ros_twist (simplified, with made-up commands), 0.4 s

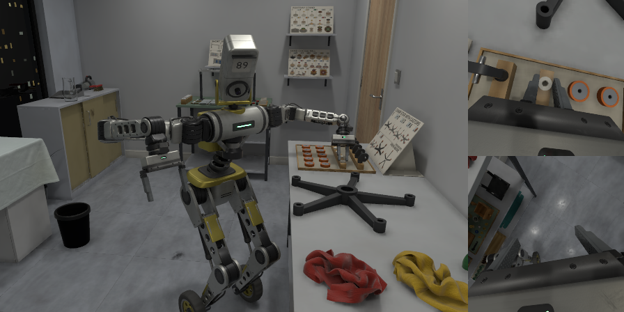R 317 -470 183, 38 0 -93, 0 -100 0, 110. L 214 574 55, 40 -41 -82, -72 -70 0, 27. Base. Camera 1245 -947 634, -75 59 -31, 62 79 0

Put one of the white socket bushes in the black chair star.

right_twist: {linear: {x: 0.000, y: 0.000, z: 0.000}, angular: {x: 0.00, y: 0.00, z: 0.00}}
right_gripper: {position: 0.110}
left_twist: {linear: {x: 0.000, y: -0.001, z: 0.069}, angular: {x: 0.00, y: 0.00, z: 0.00}}
left_gripper: {position: 0.000}
cmd_vel: {linear: {x: 0.000, y: 0.000}, angular: {z: 0.000}}
